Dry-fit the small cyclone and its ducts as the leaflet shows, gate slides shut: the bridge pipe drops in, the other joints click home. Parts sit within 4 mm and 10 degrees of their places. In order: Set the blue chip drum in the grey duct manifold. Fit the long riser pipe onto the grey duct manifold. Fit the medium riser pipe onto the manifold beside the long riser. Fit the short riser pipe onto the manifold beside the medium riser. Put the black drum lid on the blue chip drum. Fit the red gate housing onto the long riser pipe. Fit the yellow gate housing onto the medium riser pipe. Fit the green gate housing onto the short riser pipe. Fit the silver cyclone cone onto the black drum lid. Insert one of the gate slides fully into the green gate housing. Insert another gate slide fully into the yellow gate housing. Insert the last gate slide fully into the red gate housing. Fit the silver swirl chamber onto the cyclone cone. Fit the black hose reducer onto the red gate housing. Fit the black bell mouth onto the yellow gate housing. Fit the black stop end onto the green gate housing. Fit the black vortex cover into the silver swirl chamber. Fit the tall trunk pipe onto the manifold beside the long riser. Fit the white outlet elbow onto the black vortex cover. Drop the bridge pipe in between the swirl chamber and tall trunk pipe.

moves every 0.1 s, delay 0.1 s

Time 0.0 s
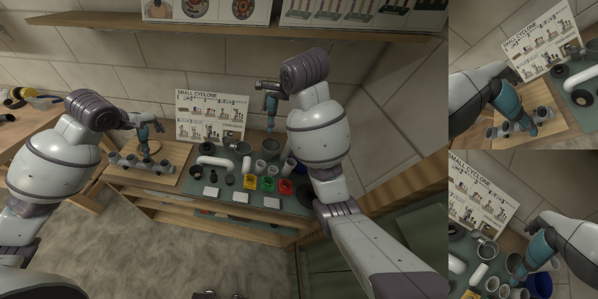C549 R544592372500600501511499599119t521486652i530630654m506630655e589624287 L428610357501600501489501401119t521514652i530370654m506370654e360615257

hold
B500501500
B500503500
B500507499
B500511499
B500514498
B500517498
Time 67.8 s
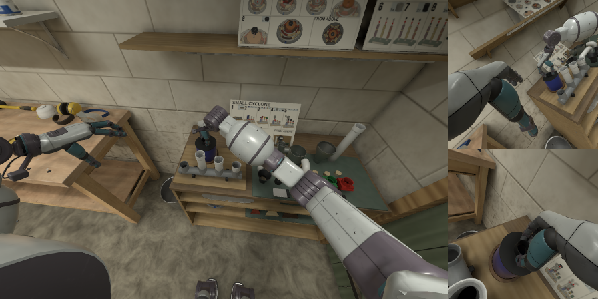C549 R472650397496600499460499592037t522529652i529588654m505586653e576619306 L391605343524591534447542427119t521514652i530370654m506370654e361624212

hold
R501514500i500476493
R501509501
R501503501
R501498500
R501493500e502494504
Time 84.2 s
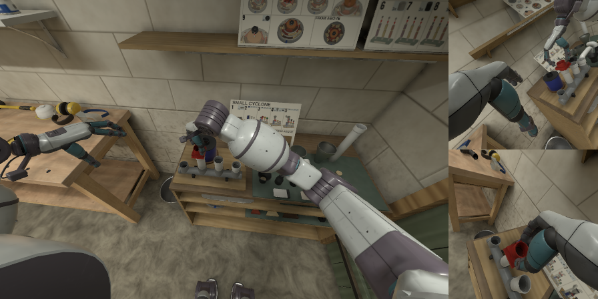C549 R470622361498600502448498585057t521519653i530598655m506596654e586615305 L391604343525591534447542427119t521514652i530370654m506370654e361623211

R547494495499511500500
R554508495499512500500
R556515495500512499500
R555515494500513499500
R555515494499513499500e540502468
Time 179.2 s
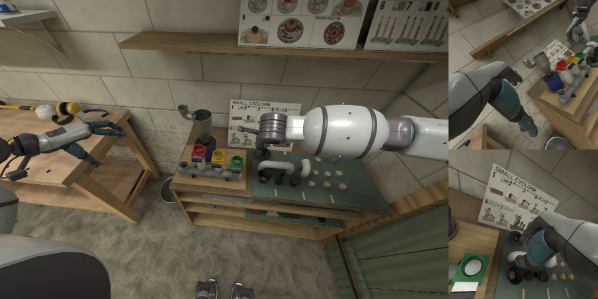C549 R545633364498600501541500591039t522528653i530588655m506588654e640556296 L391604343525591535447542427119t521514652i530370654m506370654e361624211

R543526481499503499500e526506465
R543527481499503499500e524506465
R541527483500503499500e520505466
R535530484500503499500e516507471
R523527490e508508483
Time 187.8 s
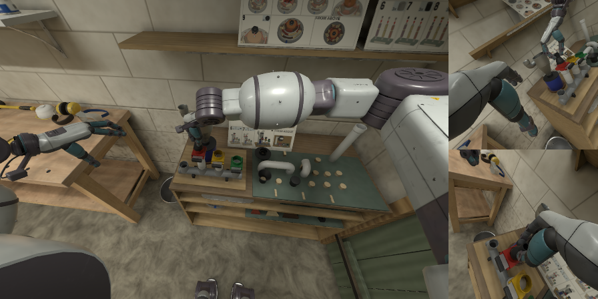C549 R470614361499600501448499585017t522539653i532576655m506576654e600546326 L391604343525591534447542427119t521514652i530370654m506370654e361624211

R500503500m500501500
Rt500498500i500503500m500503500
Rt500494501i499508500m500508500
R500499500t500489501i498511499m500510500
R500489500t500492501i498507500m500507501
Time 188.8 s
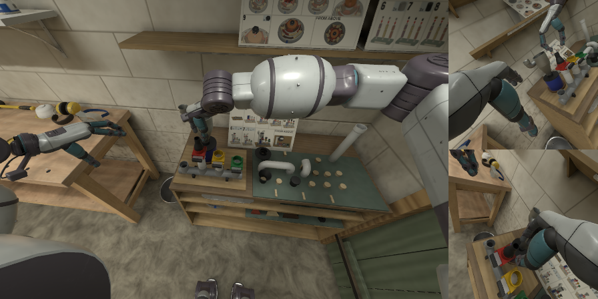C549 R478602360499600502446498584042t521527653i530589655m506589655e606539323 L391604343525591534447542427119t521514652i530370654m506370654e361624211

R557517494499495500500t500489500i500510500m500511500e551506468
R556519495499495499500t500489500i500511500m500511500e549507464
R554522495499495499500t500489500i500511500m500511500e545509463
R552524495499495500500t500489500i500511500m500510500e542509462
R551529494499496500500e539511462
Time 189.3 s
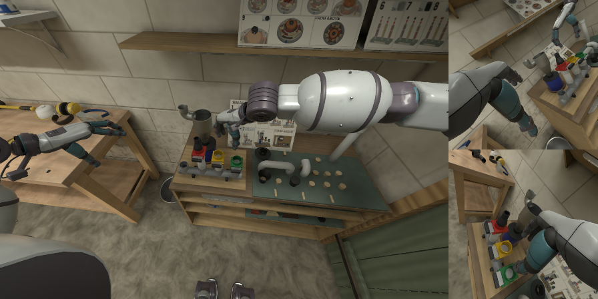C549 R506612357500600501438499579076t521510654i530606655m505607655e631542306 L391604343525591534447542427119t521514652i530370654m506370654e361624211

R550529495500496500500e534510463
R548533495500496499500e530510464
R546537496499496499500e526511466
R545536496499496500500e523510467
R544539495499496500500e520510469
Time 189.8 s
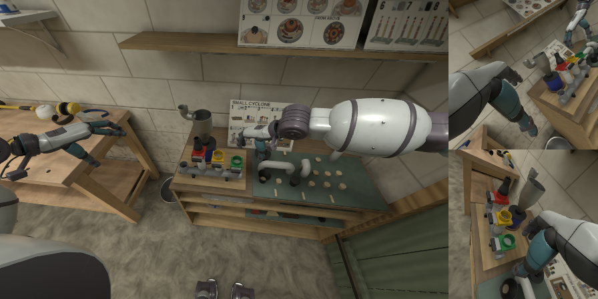C549 R531628355500600501432499574087t521504654i530612655m505611655e648548287 L391604343525591535447542427119t521514652i530370654m506370654e361624211

R542541496500496500500e517510472
R539541497500497499500e513509477
R532546497499498499500e508513485
R522548497499498500500e503516492
R512540499e499515498
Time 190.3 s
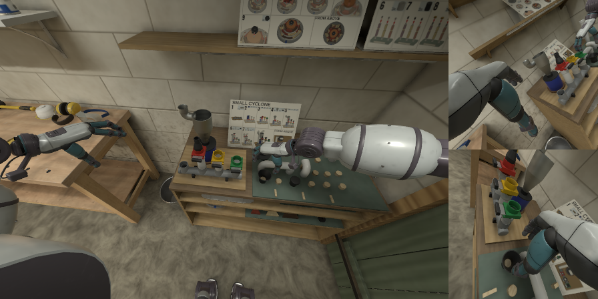C549 R550650353500600500428500569087t521504654i530612655m505611655e656553274 L391604343524591534447542427119t521514652i530370654m506370654e360623211

R505529500e497512501
R501516499e498507502
hold
R500500500
R500500500
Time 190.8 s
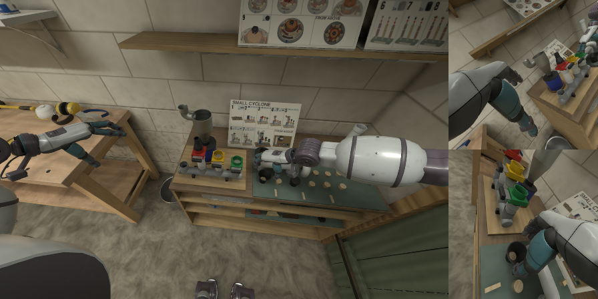C549 R553661352500600500428500569087t521504654i530612655m505611655e656558274 L391604343525591534447542427119t521514652i530370654m506370654e361623210

R500502500
R500508499
R501515499
R501520499
R500520500
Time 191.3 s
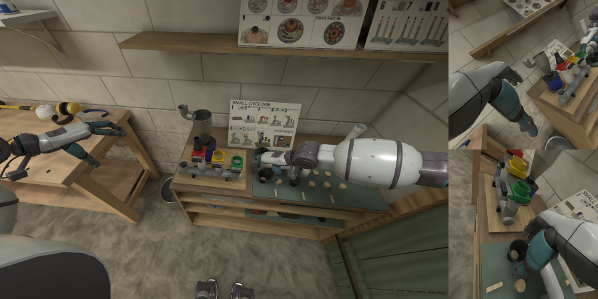C549 R553665352500600499428500569087t521504654i530612655m505611655e655560274 L391604343525591534447542427119t521514652i530370654m506370654e361623211

R500520499
R500518500
R500511500
hold
hold
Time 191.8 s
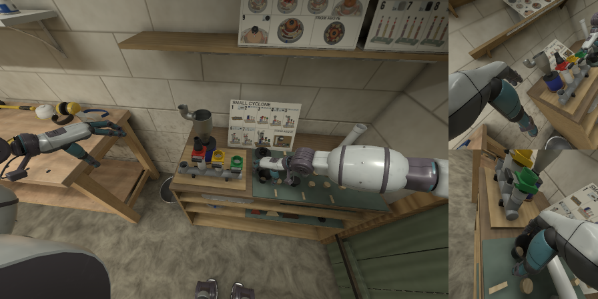C549 R553673352500600500428500569087t521504654i530612655m505611655e654565275 L391604343524591534447542427119t521514652i530370654m506370654e360623210

Rt500501500i500499500m500498500
Rt500504500i500496500m500495500
Rt500508500i500492500m500492500
Rt500510500i500490500m500490500
Rt500510500i500489500m500489500
Rt500510500i500489500m500489500
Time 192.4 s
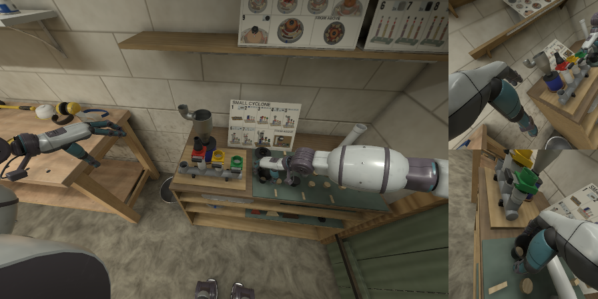C549 R553673352500600500428500569068t521513654i530602655m505601655e654565275 L391604343525591534447542427119t521514652i530370654m506370654e361623210

Rt500509500i500489500m500489500
Rt500509500i500489500m500489500
Rt500497500i500499500m500495500
Rt500501499i500498499m500500499
Rt501508499i499495499m500500499
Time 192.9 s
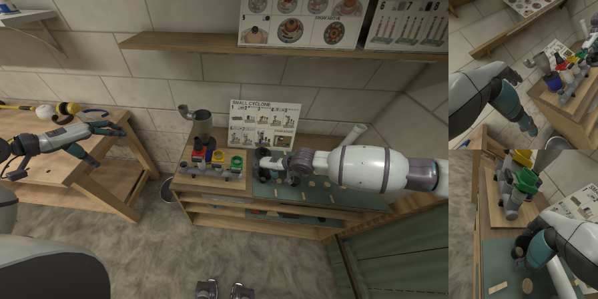C549 R553673352500600500428500569052t521518654i530592655m505589655e654565275 L391604343525591534447542427119t521514652i530370654m506370654e361623210

Rt501515498i499492499m500498499
Rt501515498i500491499m501496499
Rt501514498i500489498m501494499
hold
hold
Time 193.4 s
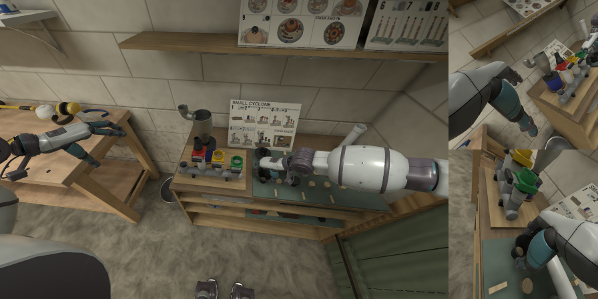C549 R553673352500600500428500569046t521523653i530591654m506589654e654565275 L391604343525591534447542427119t521514652i530370654m506370654e361623210

R500490500
R500480500e504487498
R500468500e506481496
R498461500e506480496
R492452501500501500500e505479497
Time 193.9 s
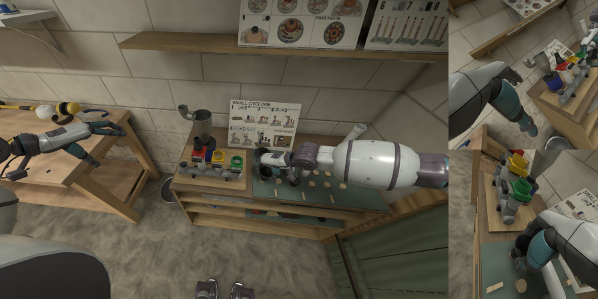C549 R553664352500600500428500569046t521523653i530590654m506588655e655561274 L391604343525591534447542427119t521514652i530370654m506370654e361623211

R487448501500502500500e503480500
R480447503500504500500e499482506
R474451503499505500500e495485512
R467454504499506500500e489487520
R463457504500507500500e485489525
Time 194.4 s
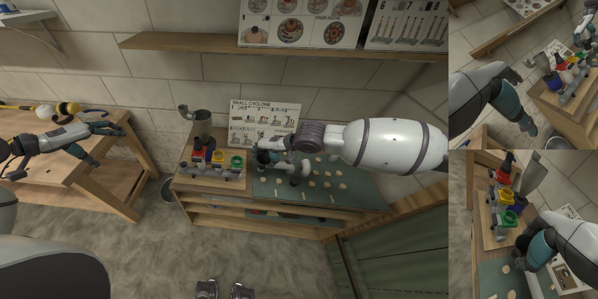C549 R543637353500600500432500573046t521523653i530590654m506588655e656551275 L391604343525591534447542427119t521514652i530370654m506370654e360623211

R458462505500507500500e480492531
R455466506500508500500e476493536
R452470506500509500500e470494540
R450475505500509500500e465496542
R447479506500509500500e459496544
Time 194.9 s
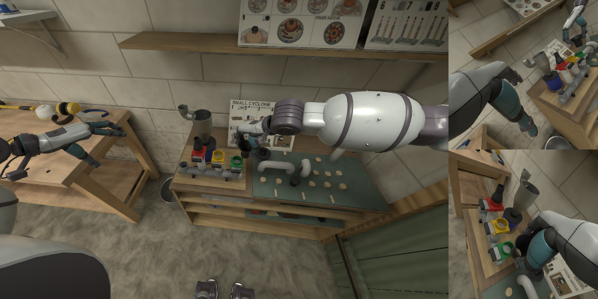C549 R521619355500600500444500583046t521523653i530590654m506588655e645547292 L391604343524591534447542427119t521514652i530370654m506370654e360623210

R446485506500510500500e454499544
R447492506501510500500e452503542
R452499505501509500500e454505536
R468512502
R485517501501502500500
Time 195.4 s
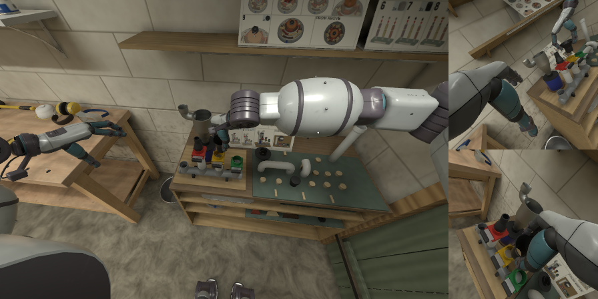C549 R495615358500600500458500591046t522523653i530590654m506588655e622547313 L391605343524591534447542427119t521514652i530370654m506370654e361623210

R497514500
hold
R501500500500500500500
hold
hold
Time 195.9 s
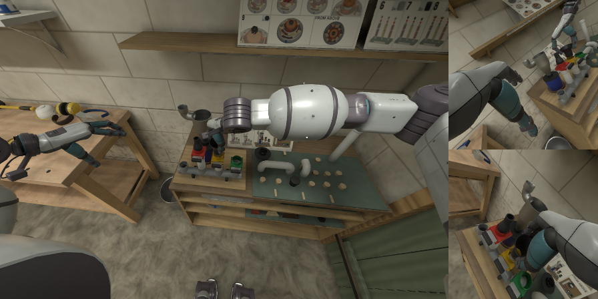C549 R492619359500600500459500591046t522523653i530590654m506588655e617551316 L391604343524591534447542427119t521514652i530370654m506370654e360623211

R501505501501500500500
R501510501502500500500
R501511500502500500500
R501508500
R500508500
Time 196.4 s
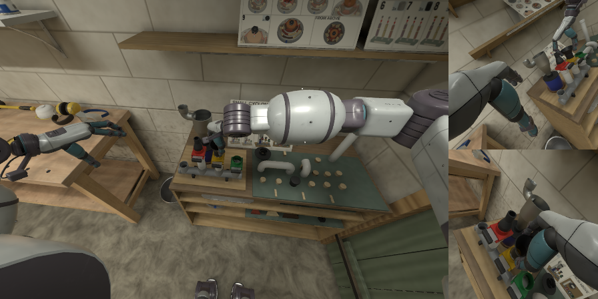C549 R492623359500600502459498591046t522523653i530590654m506588655e617553316 L391604343525591534447542427119t521514652i530370654m506370654e360623210

R500510500
R500511500e498504501
R500511501t501509499i500492499m500496499e498503501
R500507500t500503500i500497500m500499500
Rt500499500i500501500m500501500
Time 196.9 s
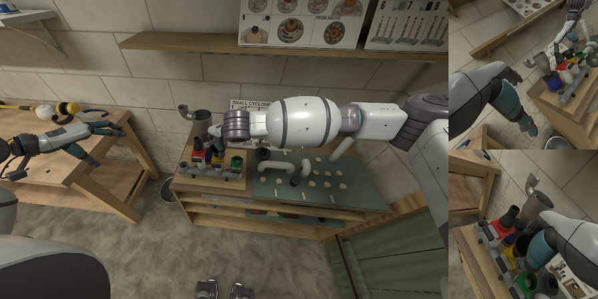C549 R493628359500600502459498591045t522523653i531590654m506588654e617555316 L391604343525591534447542427119t521514652i530370654m506370654e360623210

hold
Rt500499500i500501500m500502500
Rt500499500i500501500
Rt500497500i500503500m500503500
Rt500492500i500508500m500508500
Rt500489500i499511500m500513500
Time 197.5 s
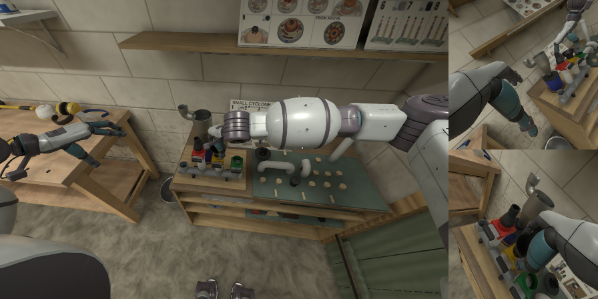C549 R493628359500600502459498591051t521520653i531593654m506591655e617556316 L391604343525591534447542427119t521514652i530370654m506370654e361623210

Rt500489500i499511500m500514500
Rt500492501i500508500m500510500
Rt500497501i500505500
hold
Rt500501500
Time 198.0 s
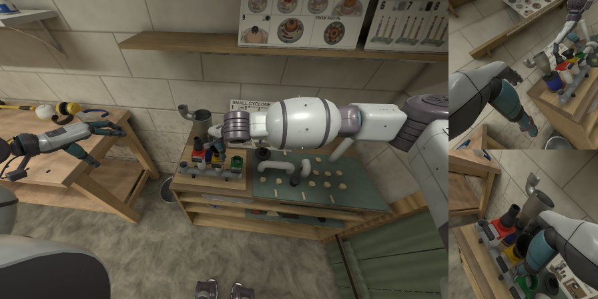C549 R493628359500600502459498591080t521507654i530608654m506608655e617556316 L391604343525591534447542427119t521514652i530370654m506370654e361623210

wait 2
R500490500
R500480500499500500500
R501475501498500500500
R501479500
R500486500
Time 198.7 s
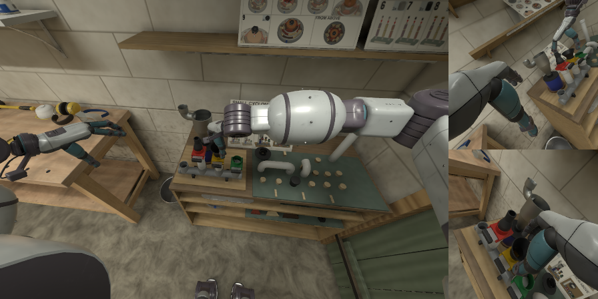C549 R493621359500600501459499591080t521508653i530608654m506608655e618552316 L391604343525591534447542427119t521514652i530370654m506370654e361623210

hold
R500500500
Rt500501500i500498500m500498500
Rt500504500i500494500m500495500
Rt500508500i500491500m500491500
Rt500510500i500490500m500490500
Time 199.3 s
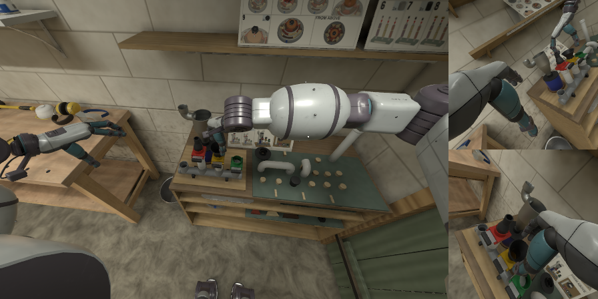C549 R493618359500600500459500591076t521509653i530606654m506606655e618550316 L391604343525591534447542427119t521514652i530370654m506370654e360623210

Rt500510500i500489500m500489500
Rt500510500i500495500m500495500
Rt500508500i500495500m500494500
Rt500502500i500497500m500497500
Rt500499500i500499500m500499500
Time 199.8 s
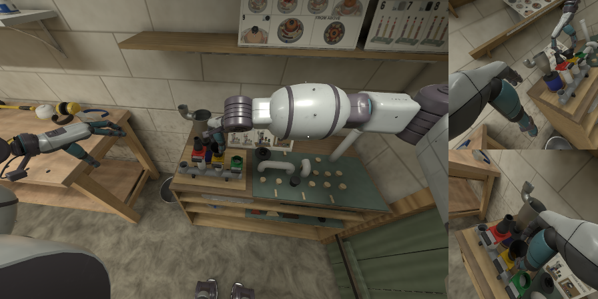C549 R493618359500600500459500591049t521523654i530593655m506593655e618550316 L391604343525591534447542427119t521514652i530370654m506370654e360623210

Rt501508498i500494499m500497499
R500501500t500501500i500499500m500499500
R500505500t500504500i500497500m500498500e499499500
R500510500t500498500i500502500m500501500
R500512500t500499500i500501500
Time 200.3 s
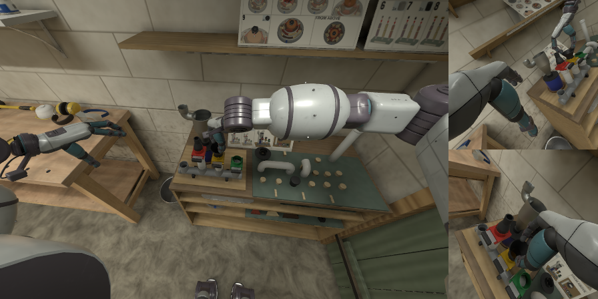C549 R493619359500600500459500591042t522527653i530589654m506590655e618550316 L391604343525591534447542427119t521514652i530370654m506370654e361623211

R501516500
R501515500i500502501
hold
Rm500501501
Ri500503501
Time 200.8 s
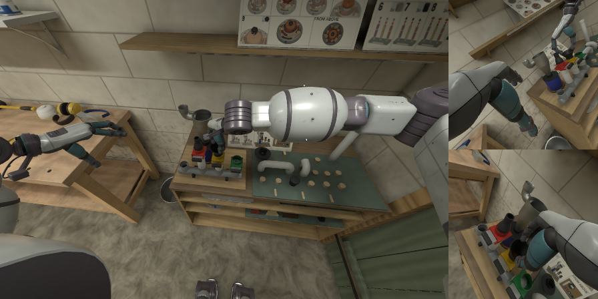C549 R493620360499600502459498591043t521526653i530589654m506589654e618552317 L391605343524591534447542427119t521514652i530370654m506370654e361624212

R501514500i500504502
R501510500t500500501m500502502
R501505500
R501500501i501505501m500502501
R500496501t500498501i501505501m500502501
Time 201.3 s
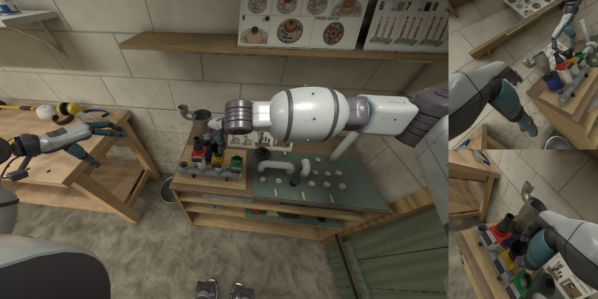C549 R493619359499600502459498591043t521526654i530589655m506590655e619552316 L391605343524591534447542427119t521514652i530370654m506370654e361623211

R500495501t500495500i500509500m500506500
Rt500493499i500509499m500508499
Rt500490499i500508499m500509499
Rt500489500i500508500m500509500
Rt500489500i500508500m500510500
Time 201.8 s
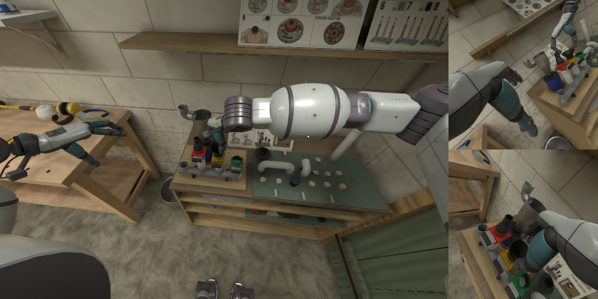C549 R493618359500600501459499591063t521517653i530601655m506600655e618550316 L391604343525591534447542427119t521514652i530370654m506370654e361623211

hold
hold
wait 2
R500502500
R500508500e499501501
R500514500
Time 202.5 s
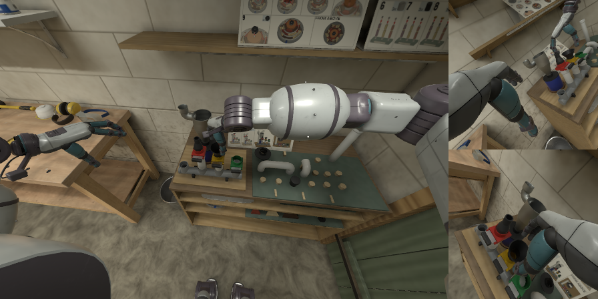C549 R493618359500600501459499591079t521508653i530608655m506608655e618551316 L391604343525591534447542427119t521514652i530370654m506370654e361624211

R500517500
R500515500
R500509500
hold
hold
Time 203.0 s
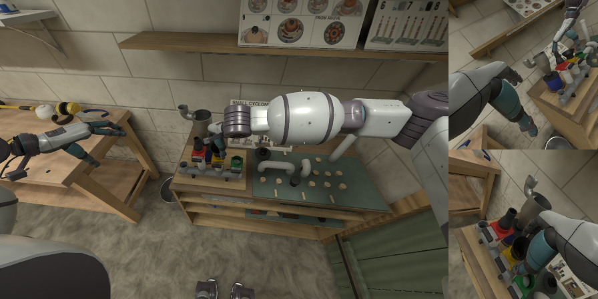C549 R493625359500600500459500591079t521508653i530608655m506608655e618554316 L391604343525591534447542427119t521514652i530370654m506370654e360623210

R500501500t500503500i500498500m500498500
Rt500506500i500495500m500495500
Rt500509500i500492500m500492500
Rt500511500i500490500m500490500
Rt500510500i500489500m500489500
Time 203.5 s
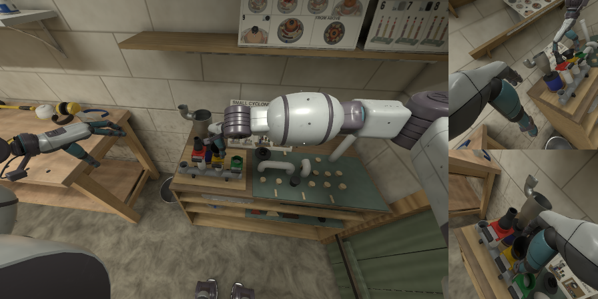C549 R493625359500600501459500591066t521515653i530602655m506602655e618554316 L391604343525591534447542427119t521514652i530370654m506370654e360623210

Rt500499500i499500500m500500499
Rt501502500i499500500m500502500
Rt501508499i500496499m500502499
R500500500t501513498i500492499m500497499
R500498500
R500496500t501514499i500490499m500495500
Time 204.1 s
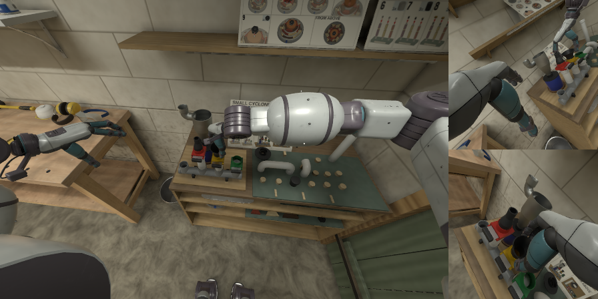C549 R493625359500600500459500591058t521519653i530597654m506598654e618554316 L391604343525591534447542427119t521514652i530370654m506370654e360623210

R499495501i500489499m500495500
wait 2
Ri499491499m500498499
Rt500511499i500493500m500498500
R500497500t500504500i500498500m500499500
R500499500t500499500i501500500m501500500
R500500500i500501500m500501500
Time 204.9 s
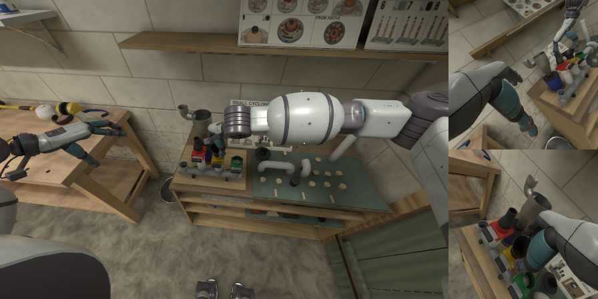C549 R493625359500600501459499591059t521517654i530597655m506595654e618554315 L391604343525591534447542427119t521514652i530370654m506370654e360623210

R500501499
Rt500500499i500501500m500502500
Rt500498500i500503500m500503500
R500501500t500494500i500507499m500507500
R500499500t500491500i499509499m500510500
R500489500t500492500i499509500m500510500
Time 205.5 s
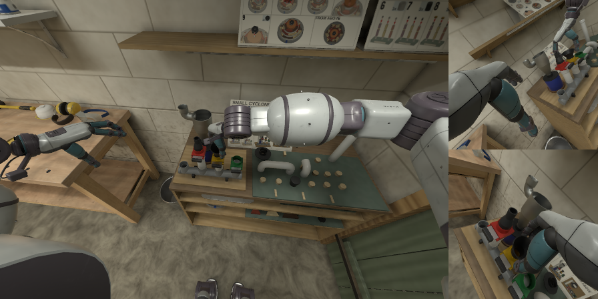C549 R493625359500600501459499591067t521513653i530601655m506600654e618554315 L391604343525591534447542427119t521514652i530370654m506370654e361623210

R502477500t500504500i500497500m500497500e502483500
R511467499500498500500t500506500i500496500m500497500e512475494
R523466497499496500500t500510500i500493500m500496500e524475485
R539482495499493500500t500501500i500499500e538486472
R551500495500491500500t500501500i500497500m500498500e546495461
